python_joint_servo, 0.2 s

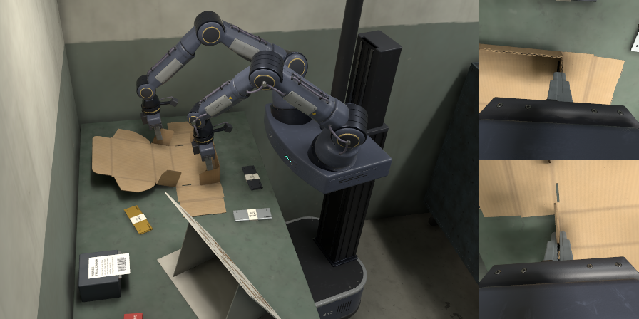R joints 0 59 -26 74 3 54 -2, 533 -315 55, -15 3 -99, 22 98 0, 2. L joints -31 63 -1 86 -18 51 33, 432 -49 81, -14 4 -99, 21 98 1, 0. Torso joints 578. Base. Camera 977 1318 1307, -34 -70 -63, -91 41 4
right.servo_j([-0.004, 1.022, -0.454, 1.286, 0.046, 0.950, -0.039])
right.gripper.move(0.002)
left.servo_j([-0.541, 1.098, -0.021, 1.496, -0.307, 0.893, 0.573])
left.gripper.move(0.000)
torso.move(0.578)
base.move(0.000, 0.000, 0.000)

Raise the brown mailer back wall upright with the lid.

right.servo_j([-0.046, 0.917, -0.463, 1.502, 0.036, 0.683, -0.048])
right.gripper.move(0.000)
left.servo_j([-0.539, 1.102, -0.021, 1.500, -0.306, 0.887, 0.574])
